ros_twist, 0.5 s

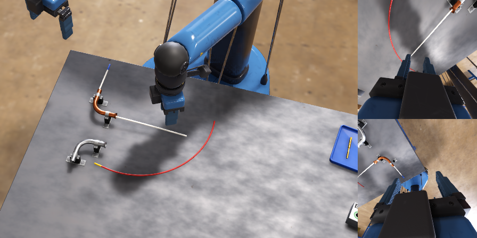R 576 -169 223, 0 0 -100, 0 -100 0, 94. L 554 178 108, -1 0 -100, -65 -76 0, 36. Base. Camera 1212 608 1368, -45 -27 -85, -58 81 4

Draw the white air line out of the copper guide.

right_twist: {linear: {x: 0.000, y: 0.000, z: 0.000}, angular: {x: 0.00, y: 0.00, z: 0.00}}
right_gripper: {position: 0.094}
left_twist: {linear: {x: 0.056, y: -0.133, z: -0.043}, angular: {x: 0.00, y: -0.01, z: -0.88}}
left_gripper: {position: 0.036}
cmd_vel: {linear: {x: 0.000, y: 0.000}, angular: {z: 0.000}}
